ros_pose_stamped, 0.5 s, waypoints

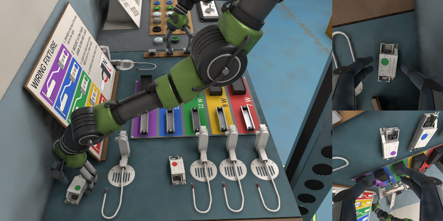R 476 -190 95, -24 60 -76, -97 -13 20, 57, tips 0 -38 145, 12 37 146, -12 37 146. L 585 475 32, -1 14 -99, 100 6 0, 60, tips 0 39 146, 12 -38 147, -12 -38 147. Base. Camera 167 840 764, 25 -68 -69, -95 -32 -3
right_pose: {position: {x: 0.4756, y: -0.1898, z: 0.0945}, orientation: {x: -0.684, y: 0.643, z: 0.313, w: 0.144}}
right_gripper: {position: 0.0575}
right_thumb: {thumb_x: 0.0000, thumb_y: -0.0378, thumb_z: 0.1452}
right_index: {index_x: 0.0115, index_y: 0.0367, index_z: 0.1464}
right_middle: {middle_x: -0.0115, middle_y: 0.0367, middle_z: 0.1464}
left_pose: {position: {x: 0.5849, y: 0.4749, z: 0.0316}, orientation: {x: -0.684, y: -0.726, z: -0.048, w: 0.050}}
left_gripper: {position: 0.0598}
left_thumb: {thumb_x: 0.0000, thumb_y: 0.0388, thumb_z: 0.1456}
left_index: {index_x: 0.0115, index_y: -0.0381, index_z: 0.1470}
left_middle: {middle_x: -0.0115, middle_y: -0.0381, middle_z: 0.1470}
base: {forward: 0.0000, left: 0.0000, turn_left: 0.000}

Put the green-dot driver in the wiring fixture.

right_pose: {position: {x: 0.4755, y: -0.1897, z: 0.0946}, orientation: {x: -0.684, y: 0.643, z: 0.313, w: 0.144}}
right_gripper: {position: 0.0579}
right_thumb: {thumb_x: 0.0000, thumb_y: -0.0380, thumb_z: 0.1451}
right_index: {index_x: 0.0115, index_y: 0.0372, index_z: 0.1463}
right_middle: {middle_x: -0.0115, middle_y: 0.0372, middle_z: 0.1463}
left_pose: {position: {x: 0.5849, y: 0.4745, z: 0.0224}, orientation: {x: -0.684, y: -0.726, z: -0.048, w: 0.050}}
left_gripper: {position: 0.0424}
left_thumb: {thumb_x: 0.0000, thumb_y: 0.0297, thumb_z: 0.1456}
left_index: {index_x: 0.0115, index_y: -0.0280, index_z: 0.1470}
left_middle: {middle_x: -0.0115, middle_y: -0.0280, middle_z: 0.1470}
base: {forward: -0.0002, left: 0.0001, turn_left: 0.000}
